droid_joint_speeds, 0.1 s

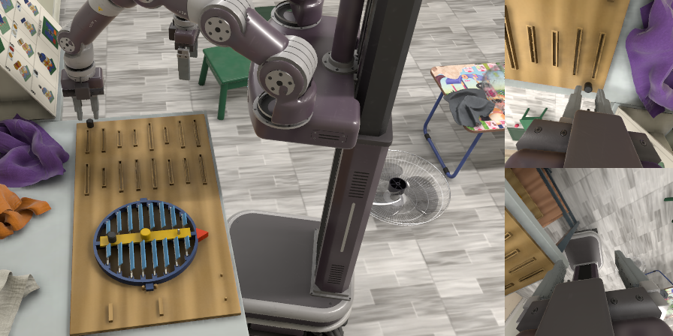R joints -16 19 26 123 0 13 16, 332 -113 88, 0 0 -100, 0 -100 0, 94. L joints -11 57 5 78 0 40 119, 546 93 53, 1 0 -100, 96 29 1, 28. Torso joints 707. Base. Camera 45 1221 1072, 5 -70 -71, -99 -12 5

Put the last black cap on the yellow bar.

[0.00, 0.00, 0.00, 0.00, 0.00, 0.00, 0.00, 0.00, 0.00, 0.05, 0.02, -0.02, 0.00, -0.05, 0.00, 0.70, -0.001, 0.000, 0.000, 0.00]
